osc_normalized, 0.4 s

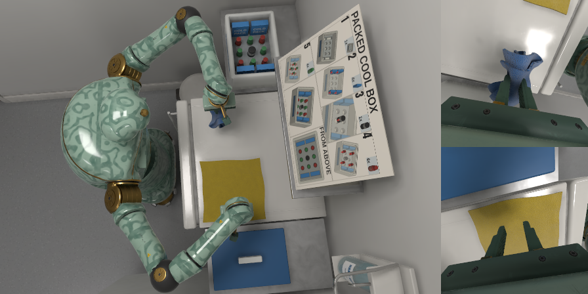R 525 -306 90, 0 0 -100, -100 -4 0, 35. L 489 73 151, 4 1 -100, -100 -4 -4, 18. Base. Camera 470 -306 1277, 1 21 -98, 100 -5 0

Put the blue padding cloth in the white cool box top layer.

[0.000, 0.000, 0.000, 0.000, 0.000, 0.000, 0.37, 0.005, 0.354, 0.203, 0.001, -0.041, -0.001, 0.84, 0.000, 0.000, 0.000]
